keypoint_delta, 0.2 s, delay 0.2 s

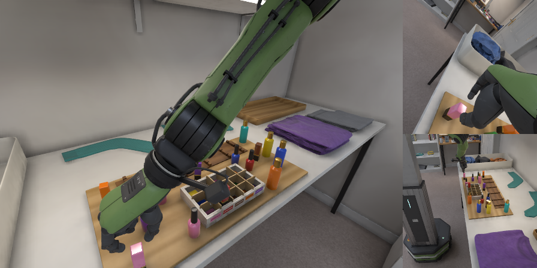R -104 310 202, -5 99 13, -90 0 -43, 18, tips 15 24 124, 15 70 125, 6 44 74, -10 40 66. Base. Camera 418, 2 45 89, 100 -3 0

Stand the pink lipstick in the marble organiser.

R502512497490498507499498510t501500500i500500500m500499500r500500500 B500500500
